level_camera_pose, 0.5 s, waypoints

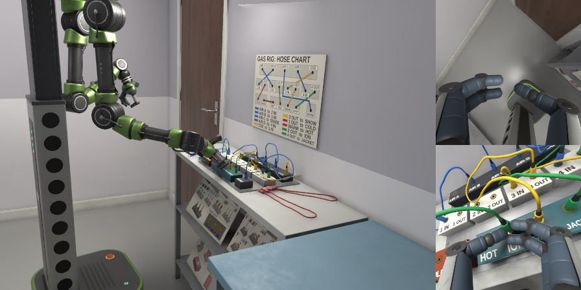R 47 433 1417, 71 64 31, 19 25 -95, 0, tips 0 -9 130, 12 12 132, -12 3 129. L -503 276 1954, -9 94 33, 87 24 -43, 16, tips 0 17 130, 12 -16 131, -12 -16 130. Base. Camera 1334, 1 24 97, 100 -3 0
R512608604571564531519525405000t500500500i500500500m500500500 L374569738491594533587524457016t500500500i500500500m500500500 B500500500

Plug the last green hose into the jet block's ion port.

R511610604566570527518521404000t500507496i500488492m500499498 L374569738491594532587523457016i500501500m500501500
